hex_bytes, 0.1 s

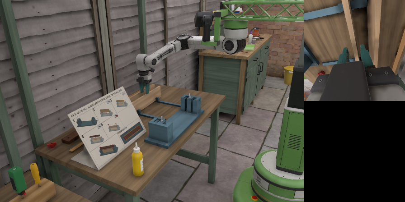R -78 672 1737, 0 100 0, -85 0 52, 34. Base. Camera 800, -2 39 92, 100 4 0

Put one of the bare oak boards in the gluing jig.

7F27FD880800800800A36800800800
